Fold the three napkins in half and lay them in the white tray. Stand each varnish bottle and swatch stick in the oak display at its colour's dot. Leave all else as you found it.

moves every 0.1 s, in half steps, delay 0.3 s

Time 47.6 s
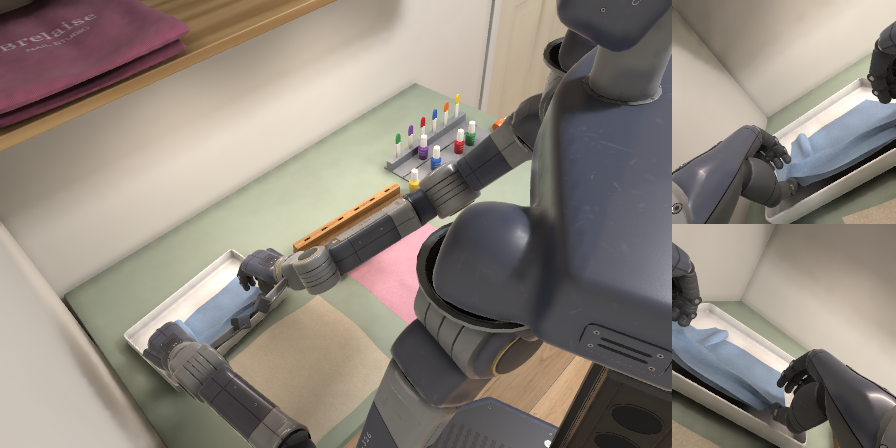C545 R440713415470594514428468562022t515528624i521565625m504565625r488565622l472567609e542665432 L408713379482594527572532438021t515471625i521435625m504435625r488435622l472432609e490664293

R504472499495500495500 L505472497493498494500
R506474499495500493500 L506472499493500492500
R506472499493500492500e488488510 L507472497495500493500
R507472497493500494500 L507472497495500495500e479480493
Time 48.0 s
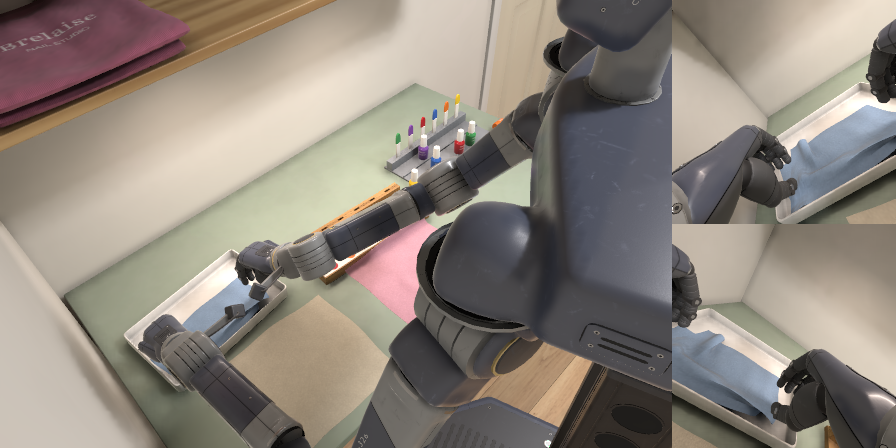C545 R440706414475596510427474563021t515529625i521565625m504565625r488565622l472567609e541665433 L409706378486596523573526437021t515471625i521435625m504435625r488435622l472432609e488662292

R507474497495500495500 L505472497493500494500e478478495
R505476497495500495500 L504474499495500495500
R504478499495500495500 L504480499497500495500
R504484499497500495500 L504484499497500495500
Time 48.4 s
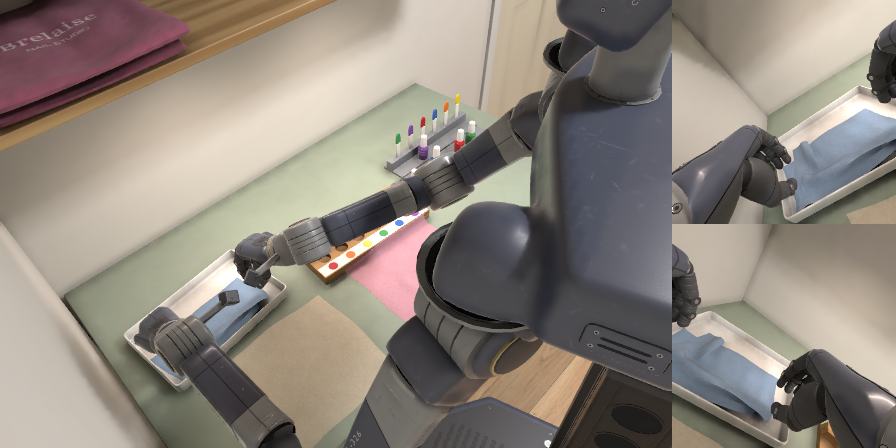C545 R441701414480598506426481564021t515529625i521565625m504565625r488565622l472567609e540663435 L410701378491598519574519436021t515471625i521435626m504435625r488435622l472432609e484659291

R504488499 L504488501
L504494501
hold
hold
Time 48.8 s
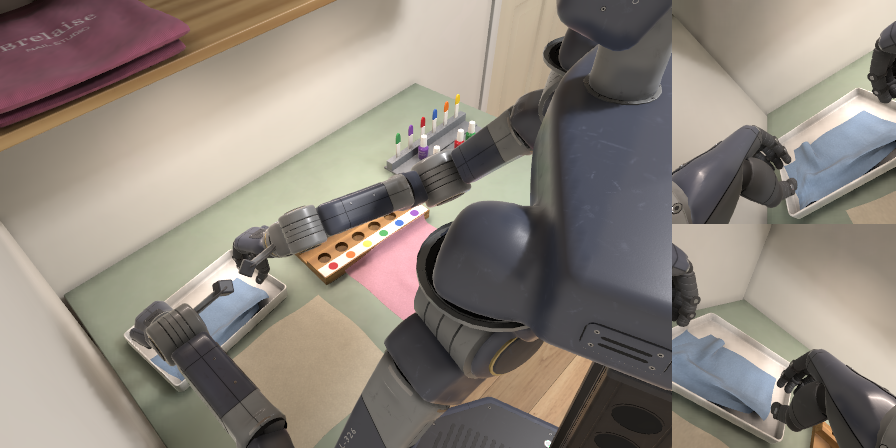C545 R442697413484599503425486565021t515529625i521565625m504565625r488565622l472567609e538661436 L411697377495599516575514436021t515471625i521435625m504435625r488435622l472432609e481656290

hold
L502498500t515494499i501487501m500495502r500499500
Lt538478492i502463498m500471505r499485502l499496500
Lt548459477i504443487m500439496r498465502l494480498
Lt533447462i505440473m501429481r496440488l490462491
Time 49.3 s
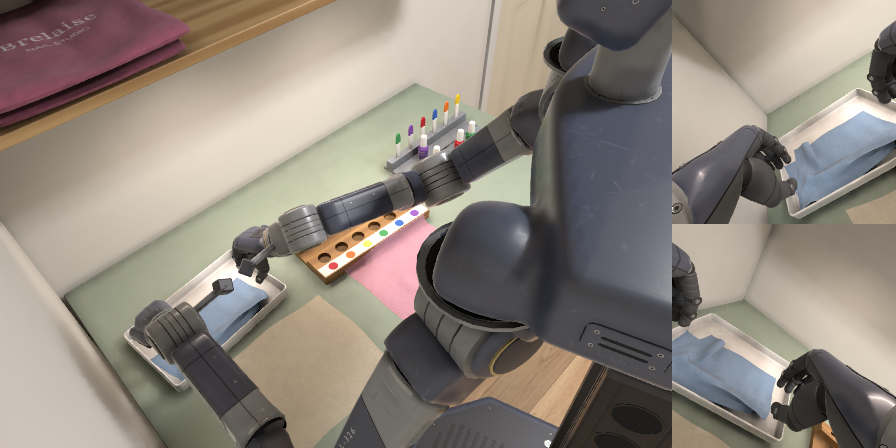C545 R442697413483599503425485565021t515529625i521565625m504565625r488565622l472567609e538661435 L411696377495599516575514435021t516471625i521435626m504435625r488435622l472432609e481656290

Lt502446457i503465479m501445472r496438473l490459483
Lt493467471i501485487l495472484
Lt490485488i500495495m500494494r500490492l499486489
Lt495499501i497507507m500509508r500502502l500494494
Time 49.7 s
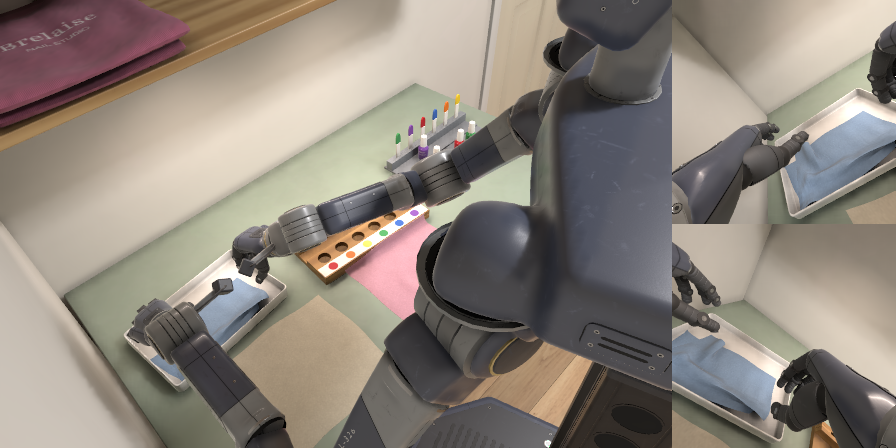C545 R442697413483599503425485565021t515529625i521565625m504565625r488565622l472567609e538661435 L411696377495599516575514435042t570422595i526367608m504363617r484383618l464402604e481656290

Lt496513510i491537524m499547523r501524516l500504503
Lt490527513i491569526m500589504r504573512l505540515
Lt479539508i496577513m502590465r507593475l513573496
Lt469543496i500551501m503553449r506567449l515566468
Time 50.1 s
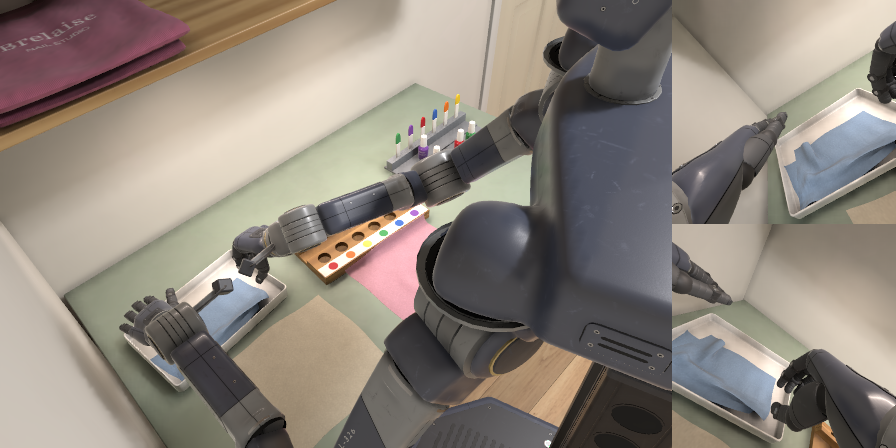C545 R442697413483599503425485565021t515529625i521565625m504565625r488565622l472567609e538661435 L411696377495599516575514435023t558399577i524365607m504356611r483362604l461381590e481656290

Lt475531493i500521497r503523456l503535459
Lt487516496l505508474
Lt494504498i500504499m500500497r500500495l503500491
Lt498502499i500504499m500500499r500500498l502500497
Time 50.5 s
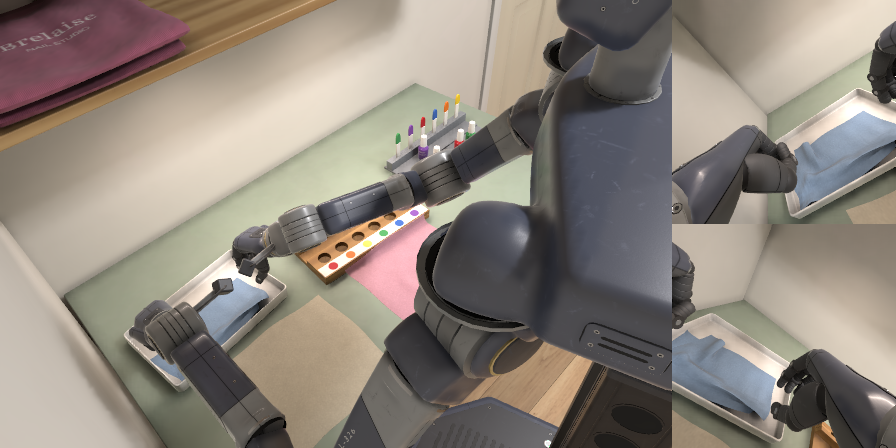C545 R442697413483599503425485565021t515529625i521565625m504565625r488565622l472567609e538661435 L411696377495599516575514435000t531445585i517446626m506456580r490460576l473459576e481656290

L499500506498500502500
L494502511497500503500t499501499
L488504518495500505500t499500499l500500499
L483508523494498507500
